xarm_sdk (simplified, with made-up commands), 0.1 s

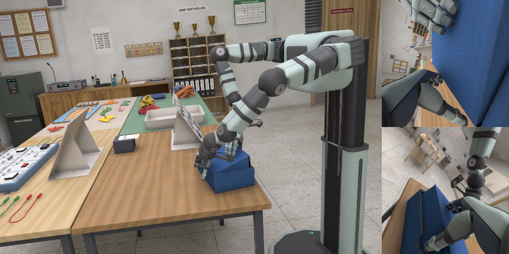R 416 5 887, 15 17 -97, 64 74 23, 81, tips 12 -8 103, 16 89 104, 4 90 105, -11 90 102. L 573 15 838, 28 -14 -95, 18 98 -9, 81, tips 12 11 103, 18 -89 104, 4 -90 105, -10 -90 102. Base. Camera 844 1122 1355, -21 -94 -27, -97 24 -10
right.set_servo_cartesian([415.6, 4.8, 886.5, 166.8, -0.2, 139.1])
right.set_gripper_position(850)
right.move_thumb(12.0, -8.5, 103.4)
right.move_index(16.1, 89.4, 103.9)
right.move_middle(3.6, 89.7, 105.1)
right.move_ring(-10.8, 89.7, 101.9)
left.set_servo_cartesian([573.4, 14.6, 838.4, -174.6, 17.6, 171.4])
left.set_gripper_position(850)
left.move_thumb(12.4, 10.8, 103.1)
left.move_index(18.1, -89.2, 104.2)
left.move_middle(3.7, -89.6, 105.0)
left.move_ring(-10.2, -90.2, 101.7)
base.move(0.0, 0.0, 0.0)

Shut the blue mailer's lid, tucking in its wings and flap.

right.set_servo_cartesian([403.0, 3.4, 879.7, 175.1, 0.1, 139.6])
right.set_gripper_position(846)
right.move_thumb(8.7, -4.6, 104.0)
right.move_index(18.4, 87.5, 104.9)
right.move_middle(3.7, 90.2, 104.3)
left.set_servo_cartesian([572.7, 15.0, 838.6, -174.6, 17.7, 171.3])
left.move_thumb(12.0, 10.1, 103.0)
left.move_index(18.9, -89.4, 104.4)
left.move_middle(3.7, -89.5, 105.1)
base.move(0.1, 0.0, 0.0)
